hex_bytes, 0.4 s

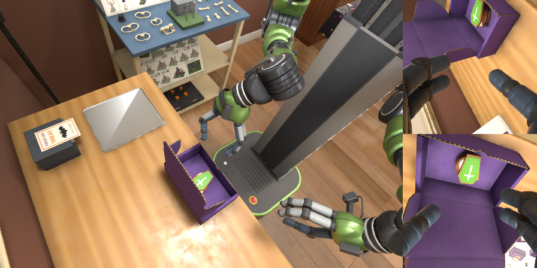R 100 514 280, -16 92 -37, 87 -4 -50, 62, tips 0 -40 145, 12 39 147, -12 39 147. L 254 497 90, -76 56 33, 47 82 -32, 40, tips 0 29 146, 12 -28 147, -12 -28 147. Base. Camera 1486, 9 86 51, 99 -11 0

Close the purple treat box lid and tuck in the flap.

7DB72076E6225CFCD17EA80080080080080080080080080087F97CC637D4AC0A46AE3800800800800800800800800800800800800
